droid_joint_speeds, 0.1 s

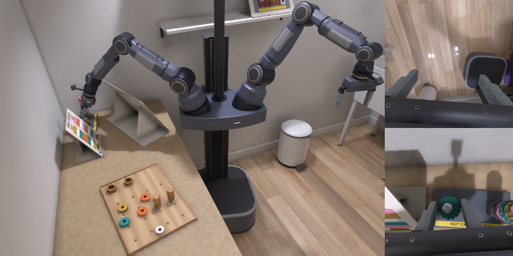R joints 116 39 10 74 38 29 113, -75 -798 921, 15 -48 -87, -95 -30 0, 43. L joints 31 13 -2 83 -17 73 -29, 387 497 1120, 0 0 -100, 0 -100 0, 110. Torso joints 588. Base. Camera 1331 -228 1730, -82 4 -57, 8 100 -5

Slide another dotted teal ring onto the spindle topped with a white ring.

[0.00, 0.00, 0.00, 0.00, 0.00, 0.00, 0.00, 0.49, 0.00, 0.00, 0.00, 0.00, 0.00, 0.00, 0.00, 0.00, 0.000, 0.000, 0.000, 0.00]
